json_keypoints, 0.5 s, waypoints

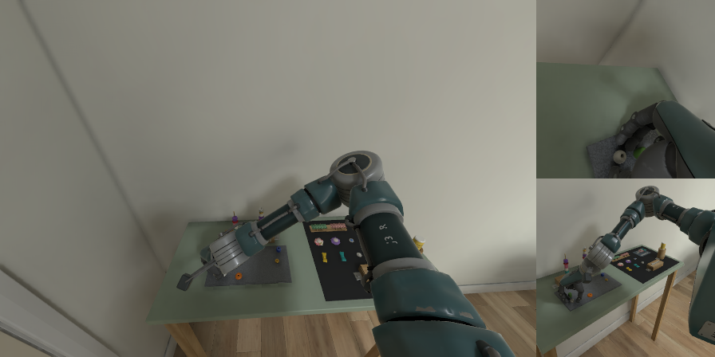R 500 -3 24, 0 0 -100, 94 35 0, 25, tips 15 27 124, 24 67 126, 6 67 125, -10 40 66, -22 39 60. Base. Camera 137 -37 572, 79 -32 -53, -38 -93 0
{"arm": {"points": [500.1, -2.8, 143.8, 478.9, -11.3, 23.8, 521.3, 4.8, 23.8], "thumb": [15.2, 26.8, 124.3], "index": [24.1, 66.9, 125.7], "middle": [6.3, 67.2, 125.5], "ring": [-9.5, 40.2, 66.1], "little": [-21.5, 38.8, 59.9]}, "base": [0.0, 0.0, 0.000]}

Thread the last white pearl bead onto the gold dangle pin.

{"arm": {"points": [499.9, -2.0, 139.2, 483.2, -8.7, 19.2, 516.8, 4.0, 19.2], "thumb": [15.2, 30.8, 124.3], "index": [24.0, 60.6, 125.6], "middle": [6.3, 62.2, 125.5], "ring": [-9.5, 40.2, 66.2], "little": [-21.4, 38.7, 59.9]}, "base": [-0.1, 0.1, 0.000]}
